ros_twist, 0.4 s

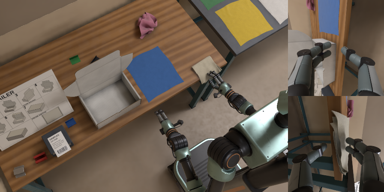R 481 -175 788, 97 9 -21, 21 0 98, 45, tips 0 -31 146, 12 31 147, -12 31 147. L 413 254 900, 81 -14 -56, -57 1 -82, 23, tips 0 21 145, 12 -19 146, -12 -19 146. Base. Camera 68 685 2476, 28 -25 -93, -54 -84 6

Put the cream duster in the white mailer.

right_twist: {linear: {x: -0.003, y: -0.001, z: 0.014}, angular: {x: 0.00, y: 0.00, z: 0.00}}
right_gripper: {position: 0.030}
right_thumb: {thumb_x: 0.000, thumb_y: 0.015, thumb_z: 0.000}
right_index: {index_x: 0.000, index_y: -0.018, index_z: 0.000}
right_middle: {middle_x: 0.000, middle_y: -0.014, middle_z: 0.000}
left_twist: {linear: {x: 0.000, y: 0.000, z: 0.000}, angular: {x: 0.00, y: 0.00, z: 0.00}}
left_gripper: {position: 0.023}
left_thumb: {thumb_x: 0.000, thumb_y: 0.000, thumb_z: 0.000}
left_index: {index_x: 0.000, index_y: 0.000, index_z: 0.000}
left_middle: {middle_x: 0.000, middle_y: 0.000, middle_z: 0.000}
cmd_vel: {linear: {x: 0.000, y: 0.000}, angular: {z: 0.000}}
